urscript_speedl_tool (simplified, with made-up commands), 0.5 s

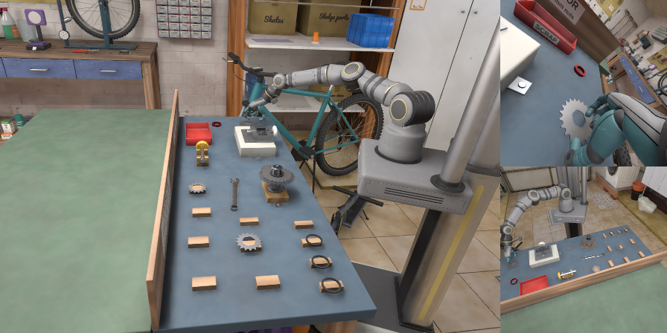R 50 557 1435, 0 100 0, -96 0 27, 26, tips 14 13 91, 13 66 92, 6 36 62. Base. Camera 1377, 3 48 87, 100 -6 0

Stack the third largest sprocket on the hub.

speedl(in_tool([0.002, -0.001, 0.017, 0.00, 0.00, 0.00]), a=5)
rq_move(189)
set_thumb([0.000, 0.005, -0.002])
set_index([0.002, -0.006, -0.002])
set_middle([0.000, 0.000, 0.000])
set_base([0.000, 0.000, 0.000])
